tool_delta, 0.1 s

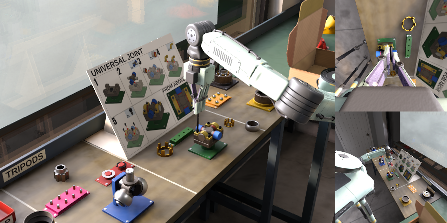R 97 704 1292, 0 100 0, -76 0 65, 4. Base. Camera 876, 0 49 87, 100 0 0

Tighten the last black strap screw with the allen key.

R500500503500500500496
